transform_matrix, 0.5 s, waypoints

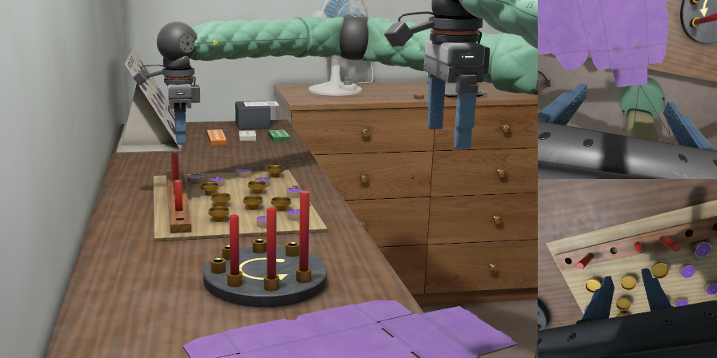R 910 -361 171, 0 0 -100, 7 -100 0, 40. L 518 292 324, 0 0 -100, 0 -100 0, 110. Base. Camera 843 1270 548, -8 -96 -28, -100 8 0
right matrix: 0.997 0.072 -0.001 0.910 0.072 -0.997 0.005 -0.361 -0.001 -0.005 -1.000 0.171; gripper: 0.040
left matrix: 1.000 0.001 -0.002 0.518 0.001 -1.000 0.001 0.292 -0.002 -0.001 -1.000 0.324; gripper: 0.110
base: 0.000 0.000 0.000

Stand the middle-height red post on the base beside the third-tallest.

right matrix: 0.997 0.072 0.002 0.929 0.072 -0.997 0.000 -0.448 0.002 0.000 -1.000 0.148
left matrix: 1.000 0.001 -0.002 0.517 0.001 -1.000 0.002 0.292 -0.002 -0.002 -1.000 0.325
